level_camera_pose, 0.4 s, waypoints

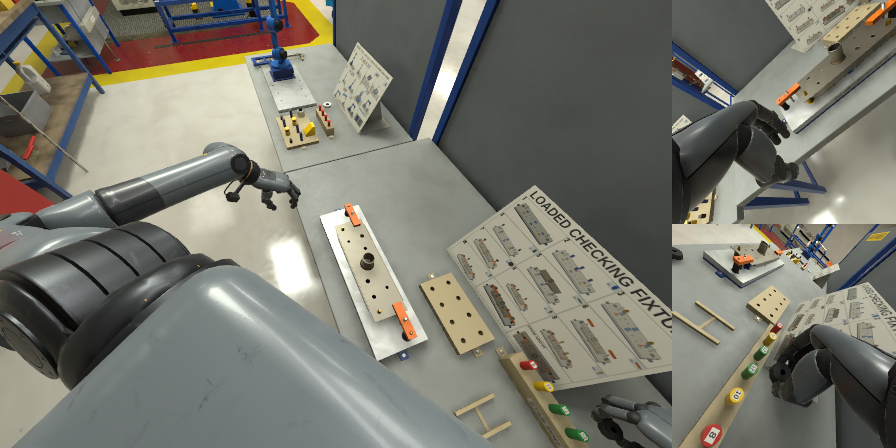R 535 604 -75, 0 100 -1, -34 1 94, 23, tips 16 26 123, 25 68 125, 6 64 124, -14 43 56. L -162 583 455, 0 100 1, -96 0 -28, 40, tips 17 -19 123, 26 -75 124, 6 -75 124, -13 -40 67. Base. Camera 728, 0 83 55, 100 0 0
R634651231500600499466501594023t500500500i500500500m500500500r500500500 L459646364500600501404500472040t500500500i500500500m500500500r500500500 B500500500

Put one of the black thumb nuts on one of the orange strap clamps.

R607650247499600499430500572009t504521493i499486496m500491496 L459646364499600500404499472040i500499500m500499500
